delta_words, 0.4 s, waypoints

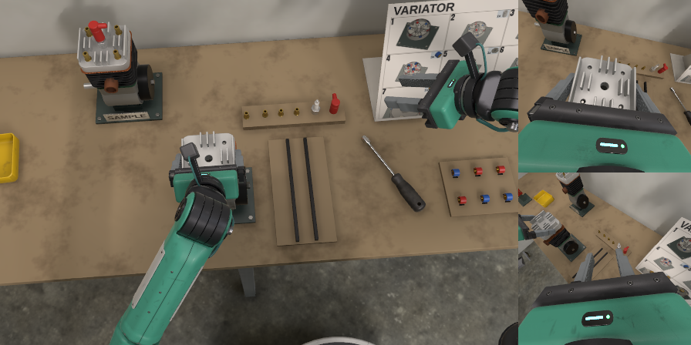R 242 751 447, -63 64 44, 57 0 82, 42. L -105 884 377, -5 63 77, 100 0 7, 106. Base. Camera 1113, -1 93 37, 100 1 0

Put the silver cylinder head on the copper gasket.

R right 0 L down 8 near 1 tipaway 0 close 10 B500500500
